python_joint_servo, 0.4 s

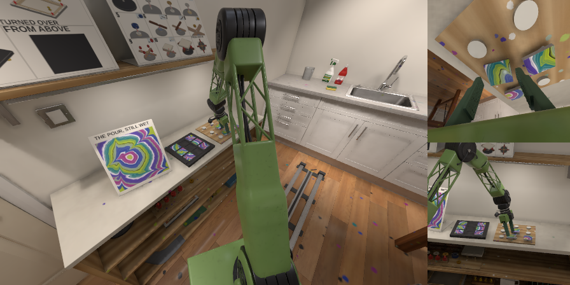R joints 7 36 106 -31 36 -84, 831 -162 895, 6 -31 -95, 98 22 -1, 66. Torso joints 550. Base. Camera 22 170 1482, 74 -22 -63, -29 -96 0
arm.servo_j([0.114, 0.630, 1.853, -0.538, 0.632, -1.472])
arm.gripper.move(0.066)
torso.move(0.550)
base.move(0.000, 0.000, 0.000)

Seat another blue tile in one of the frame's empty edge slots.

arm.servo_j([0.118, 0.642, 1.859, -0.560, 0.609, -1.450])
